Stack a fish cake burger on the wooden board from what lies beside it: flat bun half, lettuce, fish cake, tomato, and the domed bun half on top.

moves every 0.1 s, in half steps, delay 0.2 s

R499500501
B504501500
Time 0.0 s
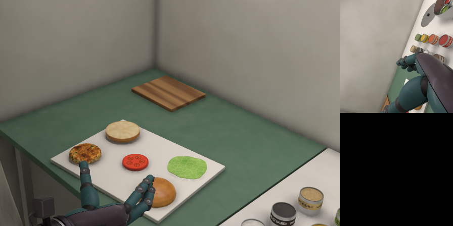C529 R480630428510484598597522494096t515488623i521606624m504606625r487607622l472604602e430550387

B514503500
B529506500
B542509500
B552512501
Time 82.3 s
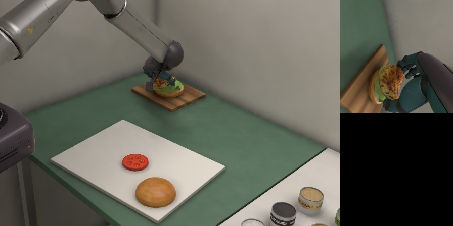C529 R504675625543575550428495570065t516510624i521590626m504591625r487585622l472587609e450576542

R518510567503528497500
R509506544503520497500
hold
hold
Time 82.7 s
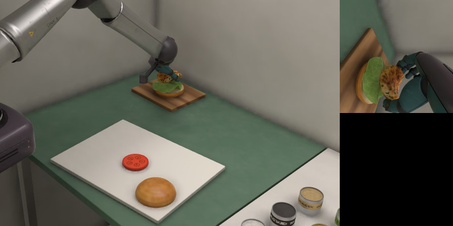C529 R507677635551574543440495580065t516510624i521590626m504591625r487585622l472587609e448582547

hold
hold
hold
hold
R501498496
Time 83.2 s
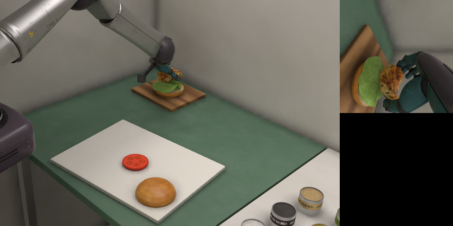C529 R507677636552574543441495580065t516510624i521590626m504591625r487585622l472587609e447583547

hold
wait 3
R497512497
R496526496499500501500
R496534496
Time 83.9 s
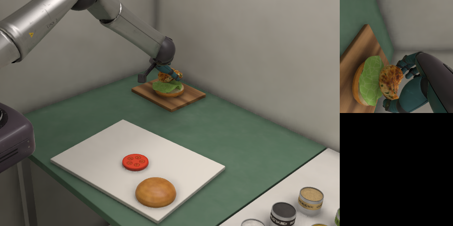C529 R508677635552574543440495580065t516510624i521590626m504591625r487585622l472587609e448583547

R496530496
R497524497
R497518497t499501500
Rt499495501i500503500m500503500r500505501l500504499
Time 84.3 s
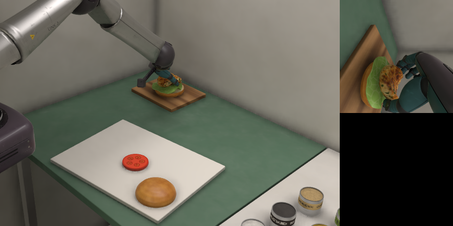C529 R507683635551575543441495580065t516510624i521590626m504591625r487585622l472587609e448587548

R499500499t499486500i500509500m500510500r500511500l500511496
R500494497t500481499i500511500m500514500r500516500l500515494
R500490497t500484498i500508499r500512499l500512495
R500486497i500506499r500509499
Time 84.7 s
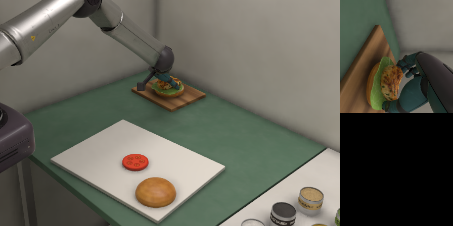C529 R507684635551574543441495580082t515501625i521597626m504597625r487593622l472594607e449587548

R499482499t500498499l500502499
R499472499r500503500
R499464493500498500500
R496468473500494500500
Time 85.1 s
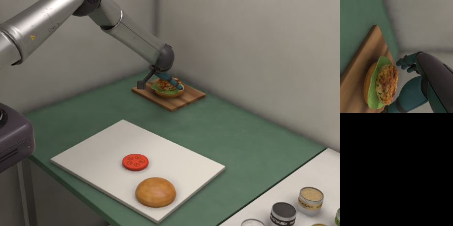C529 R507681635551574543441495580096t515489623i521605624m504605625r487605621l472603603e448585548

R492476449500488500500
R490484421500482500500
R486488402499478501500i500499500
R483490382499476501500
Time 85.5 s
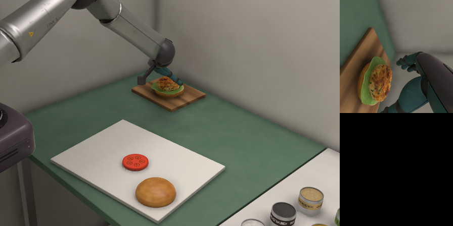C529 R506677629549574546436495577096t515489623i521605624m504605625r487606622l472604603e448579545

R480494371499474501500t500505502i500498501m500495500r500495500l500496502
R480496365499468501500i500495501
R480500363497464503500t500509501i500492501m500495500r500495500l500494503
R480502363497462503500t500505500m500495500r500495500
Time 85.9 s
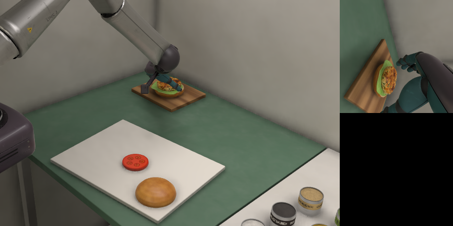C529 R502676609541575552425496566095t515492624i521602625m504601625r487602622l472600604e452571538

R480506363497462503500t500508500i500496500m500490500r500495500
R480506363499464504500t500503500i500496500m500495500r500495500l500495502
R479508364497464503500t500509500i500491500m500495500r500490500l500494502
R480510363497464503500t500503500i500491500m500495500r500495500l501492503
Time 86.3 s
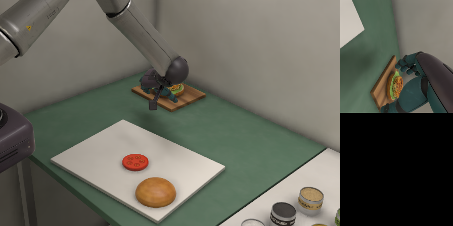C529 R499676586529576559413495549078t515501625i521594626m504593625r487596621l472596607e457568531

R479510364497464503500t500508500i500492500m500489500r500491500l501490502
R480512363497464503500t500501500i500501500m500499500r500495500l500496501e537508461
R479514364497464503500t500506500i500499500m500500499r500494500l500498500
R480516365497462503500t500507500i500490500m500495500r500495500l500497499
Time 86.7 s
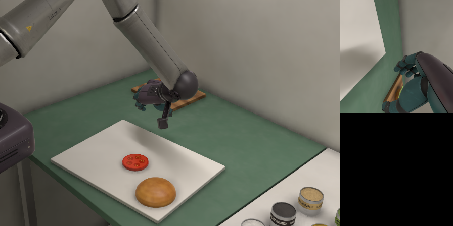C529 R495678564515576563405495530063t515507625i521585626m504585625r487586622l473585610e462568525

R480516365497460503500t500509499m500488500r500495500
R480516365499464501500t500500499i500501500m500499501
R480518368499468501500t500507499i500499499m500498500r500495500l500496500
R479520375499472501500t500500501i500497499
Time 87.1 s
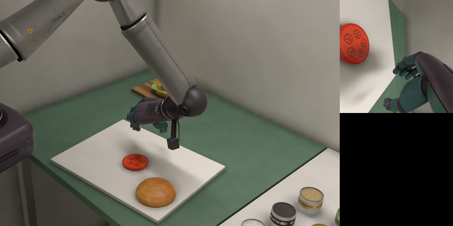C529 R491680541501577564401494508049t515515624i521578626m504579625r487580622l473582609e467570520

R482520387497474503500t500505500i500493499m500496499
R484516406499478501500t500502500i500498500m500496500
R488514425499482501500t500504499m500499500r500499500
R492508452t500501500m500498500
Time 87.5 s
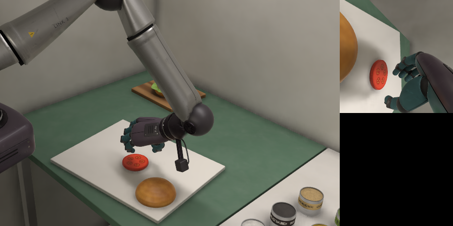C529 R488684522490577563400493493043t515518624i521574625m504578625r487576622l473578609e472574515

Rt500503500i500498500m500499500
Rt500499500i500500501
Ri500501500m500499500
Rt500498500i500501500
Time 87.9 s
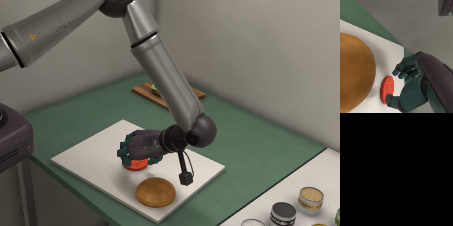C529 R487685516487577562401493489041t515519624i521575626m504576625r487576622l473578609e473575514

hold
hold
hold
R497500500
R496500501
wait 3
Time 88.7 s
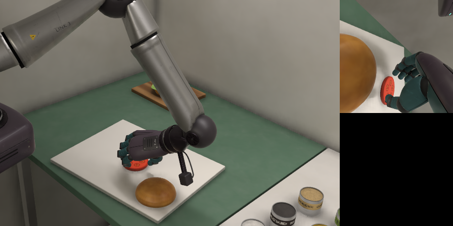C529 R487685516487577562401493489042t515519624i521575625m504575625r487576622l473578609e473575514

R496512501
R491526506
R491534508
R493530513
R491520525
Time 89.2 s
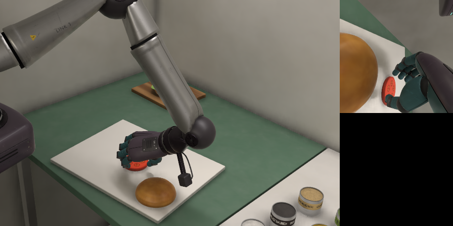C529 R486689517487577562401493489042t515519624i521575625m504575625r487576622l473578609e474577514

R488510542
R484502561
R482500573
R479500582
